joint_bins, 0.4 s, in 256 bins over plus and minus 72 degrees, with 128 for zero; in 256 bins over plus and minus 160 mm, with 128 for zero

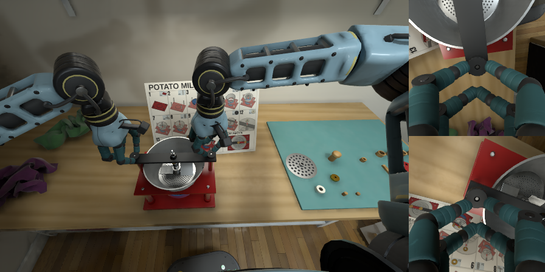R joints 118 32 -107 113 -69 79 152, 401 -66 1048, 1 2 -100, -24 97 2, 12, tips 17 -13 129, 19 16 130, -19 4 126, -19 -5 126. L joints 87 47 -74 117 -85 104 -127, 411 154 1048, -1 0 -100, -96 29 1, 17, tips 20 17 130, 19 -16 130, -19 -5 126, -19 5 126. Torso joints 714. Base. Camera 134 -12 1410, 64 -11 -76, -16 -99 0

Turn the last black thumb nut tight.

128 127 128 128 128 128 124 0 127 109 139 128 156 150 128 149 144 128 108 144 128 128 128 128 128 128 133 7 129 149 139 125 99 152 128 107 145 128 148 145 128 128 128 128
